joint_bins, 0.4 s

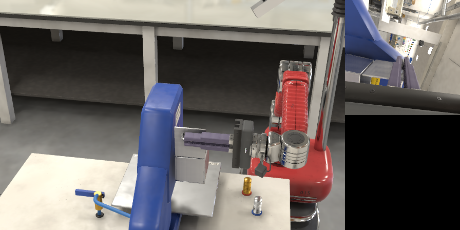R joints 1 36 61 -90 89 2, 690 -284 367, 0 -100 0, 10 0 100, 7. Camera 1869 -112 1135, -85 -16 -50, -18 98 0

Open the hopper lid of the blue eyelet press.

128 129 127 127 128 123 55
